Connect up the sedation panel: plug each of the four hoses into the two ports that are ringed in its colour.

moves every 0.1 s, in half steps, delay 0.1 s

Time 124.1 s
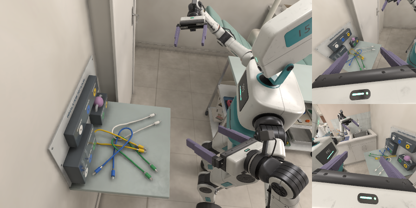C548 R557643480483533407408530527128e628665546 L555642343454549574587508548128e613678282

hold
B504500505
B516500516
B531501531
B544502544
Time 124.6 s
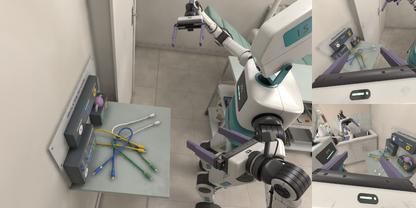C548 R551642478486533407407529524128e623665546 L554642341452549573586509551128e613678282

R492504498 L494502498 B553502553
R497500497 B556503556
L501500498 B555503555
B549502550
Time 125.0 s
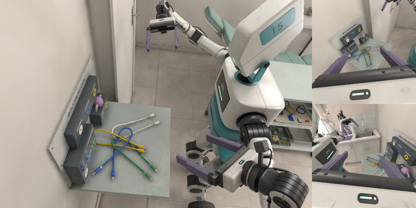C548 R518643464502533406405530509128e581665543 L542642329441549564576508564128e612678281

B538501539
L503500503 B524501525
B509501510
R508498502 L504498501
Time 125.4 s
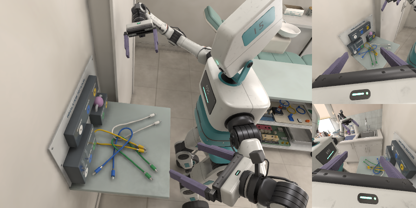C548 R498643452512533406405530498128e548665536 L537643321435549558569508572128e611678280

R505498504
hold
hold
hold
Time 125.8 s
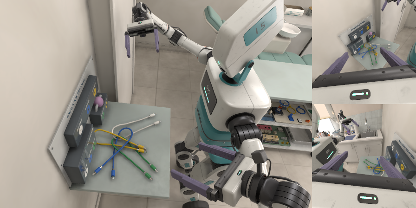C548 R499643453511533406404530499128e548665536 L538642321435549558569508572128e611678280

hold
hold
hold
R502506494500498500460
R503514489501496502460
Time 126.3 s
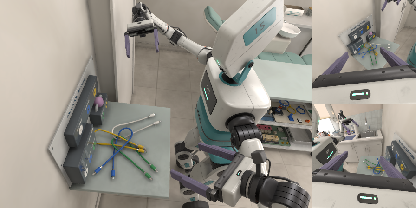C548 R499643452512533406404530499128e548665536 L537642321435549558569508572128e611678280

R506530473505492506460
R511548455507488506500
R516564440510484509460
R516572432511482512460
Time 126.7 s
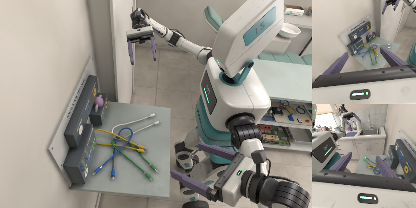C548 R501651445517537409404526493088e546668534 L537642321435549558569508572128e611678280

R517578428511480514460
R520580427509480513460
R519578429511480512473
R517576428511480512500
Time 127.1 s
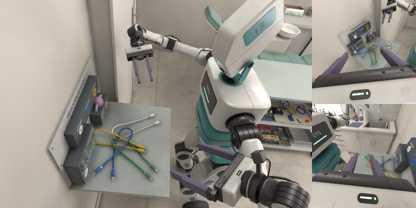C548 R505668429526546415404517479048e540673527 L537642321435549558569508572128e611678280

R517578428511480514500
R517580428511480514500
R517578428511480512500
R515576427511480512500
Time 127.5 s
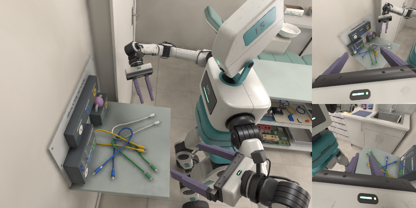C548 R509686413535556425407511465040e532678516 L537642321435549558569508572128e611678280

R516574425511480514500
R517574424511480514500
R517574424511480514500e476504428
R517574424511482514500
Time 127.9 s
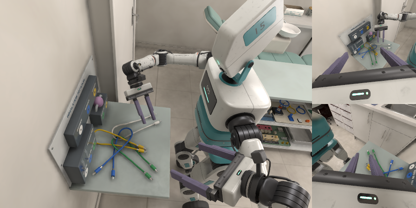C548 R513702396540565436413506451040e526681501 L537642321435549558569508572128e611678280

R516572425511482514500
R516572425511480514500
R517572424511480514500
R516572425511482514500
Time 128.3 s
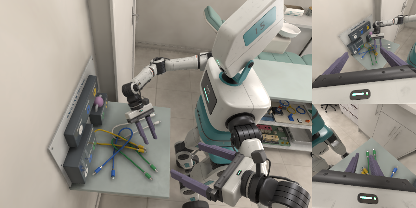C548 R517719379543574448421502438040e522682482 L537642321435549557569508572128e611678280

R513570435509484511500
R509564448505486510500
R506554466504492507500
R503542484
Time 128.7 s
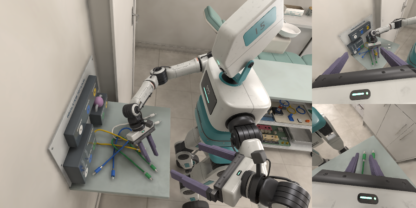C548 R519734366543580458430500429040e523683463 L537642321435549558569508572128e611678280

R500526494499500502500
R499512498
R500504500
hold
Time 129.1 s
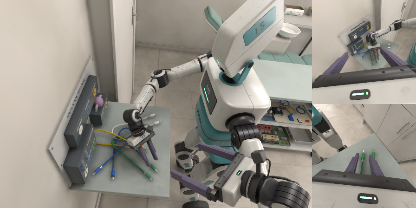C548 R520739364542581459430500429040e524685459 L537642321435549558569508572128e611678280

hold
hold
R503512497
R506526493
R509536492
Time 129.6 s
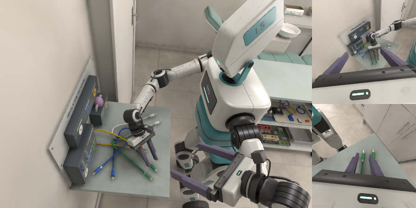C548 R520740364542581459430500429040e524686460 L537642321435549558569508572128e611678280

R509540492
R506534495
R500522500502500501500
R500510500
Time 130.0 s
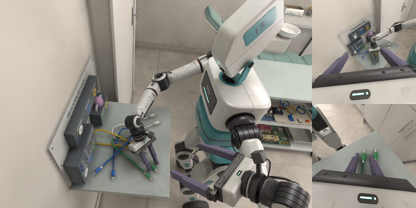C548 R521748363542581459430500429040e526689458 L537642321435549558569508572128e611678280

hold
R500500500
R500500500500500500460
hold
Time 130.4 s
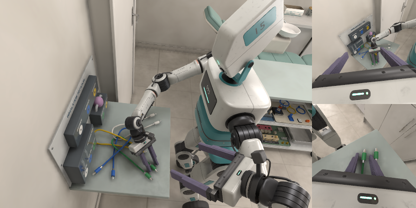C548 R521749363542581459430500429040e526689457 L537642321435549558569508572128e611678280

hold
hold
hold
hold
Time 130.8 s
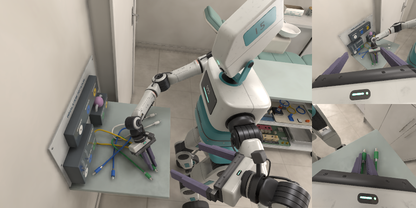C548 R521749363542581460430500429017e526689457 L537642321435549558569508572128e611678280

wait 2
R500496500
R500488500
R496470501498504499500
R491454502499508498500
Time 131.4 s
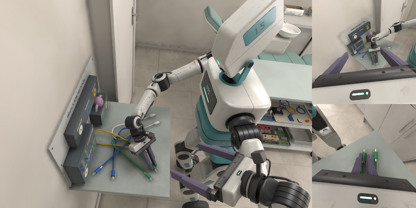C548 R521747363542581459430500429017e526689457 L537642321435549558569508572128e611678280

R484440504499518498500
R480430503499526498500
R474426505497532495500
R469428505497536495500
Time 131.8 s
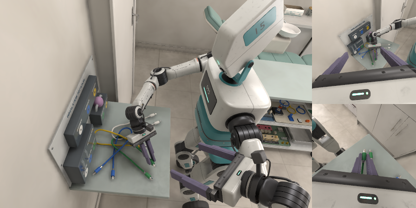C548 R518733363536580452419501441017e523685463 L537642321435549558569508572128e611678280

R465438504497538495500
R465452506497536495500
R462468508497536495500
R460482509497536495500
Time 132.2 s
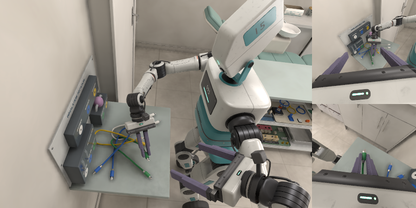C548 R510721364524578442406503466017e521680472 L537642321435549558569508572128e611678280

R457490510497538495500
R457492510499538496500
R459492513499536498500
R459492513499536498500
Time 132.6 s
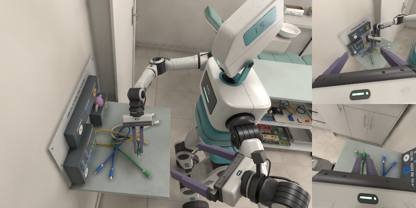C548 R501718367509576436400506494017e521679479 L537642321435549558569508572128e611678280

R457492512497536495500
R457492512497536495500
R456492514499538498500
R459492513499538498500
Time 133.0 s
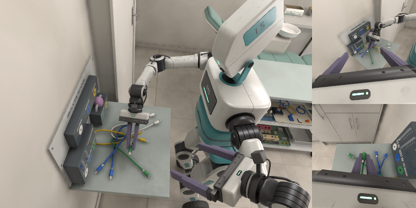C548 R491717369493575434403509521017e521678484 L537642321435549558569508572128e611678280

R459492513499536496500
R458492515497536495500
R456492516497538497500
R458494515499538498500
